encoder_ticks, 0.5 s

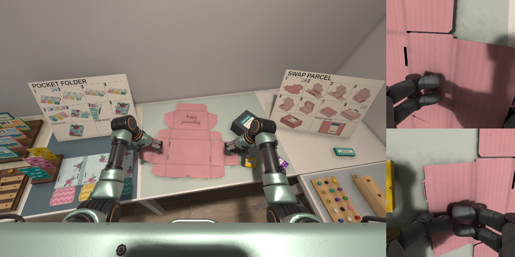R joints 10 4 86 22 -95 -88, 473 -192 810, 1 31 -95, 2 95 31, 0, tips 0 -7 122, 12 10 125, -12 10 125. L joints 12 4 83 22 -95 -90, 481 193 810, -1 -31 -95, 2 95 -31, 25, tips 0 22 130, 12 -20 131, -12 -20 131. Torso joints 796. Base. Head 0 56. Camera 124 0 1545, 56 0 -83, 0 -100 0
2157,2096,3022,2302,973,1050,0,0,-7,122,12,10,125,-12,10,125,2182,2094,2991,2299,967,1020,25,0,22,130,12,-20,131,-12,-20,131,796,0,0,2048,2049,2686

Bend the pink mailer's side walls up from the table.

2157,2074,3019,2281,976,1051,2,0,-7,130,12,8,131,-12,8,131,2181,2072,2989,2277,970,1022,15,0,18,127,12,-12,129,-12,-12,129,796,0,0,2048,2048,2686
